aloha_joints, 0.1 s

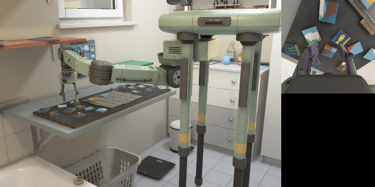R joints -63 98 83 92 -98 -96 32, 748 150 71, 0 -1 -100, -88 -47 0, 60. Torso joints 618. Base. Camera -276 1239 490, 46 -85 -26, -88 -47 -2
[-1.093, 1.707, 1.448, 1.599, -1.717, -1.684, 0.558, 0.50, 0.618, 0.000, 0.000, 0.000]

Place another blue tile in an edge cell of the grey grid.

[-1.127, 1.712, 1.471, 1.472, -1.699, -1.682, 0.451, 0.50, 0.618, 0.000, 0.000, 0.000]
